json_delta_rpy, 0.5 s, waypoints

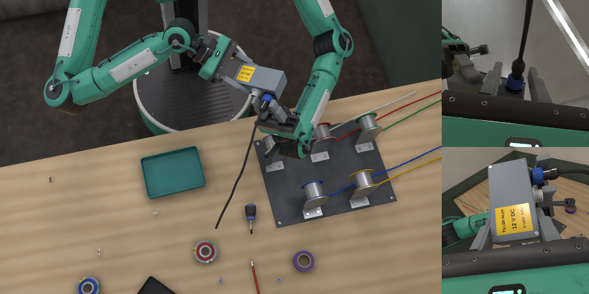R 550 52 420, 58 73 -36, 77 -63 -4, 60. L 635 64 441, -29 -40 87, 57 66 49, 41. Base. Camera 1112 -187 1519, -34 10 -93, 25 97 2

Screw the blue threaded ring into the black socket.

{"right": {"position": {"x": -0.1, "y": 0.5, "z": -0.6}, "rotation": {"roll": 0.1, "pitch": 0.1, "yaw": 0.0}, "grip": 0.45}, "left": {"position": {"x": 1.3, "y": -3.7, "z": -0.1}, "rotation": {"roll": 37.5, "pitch": -26.5, "yaw": -11.1}}}
